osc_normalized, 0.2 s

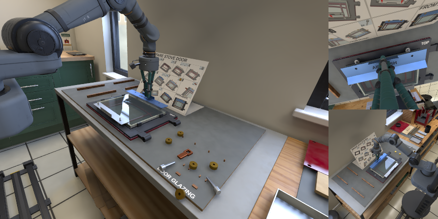R 666 95 81, 0 0 -100, 49 -87 0, 8. Base. Camera 123 -526 385, 67 61 -43, 69 -72 7

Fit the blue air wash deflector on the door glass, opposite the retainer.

[0.025, -0.002, -0.003, 0.000, 0.000, 0.000, 1.00, 0.000, 0.000, 0.000]
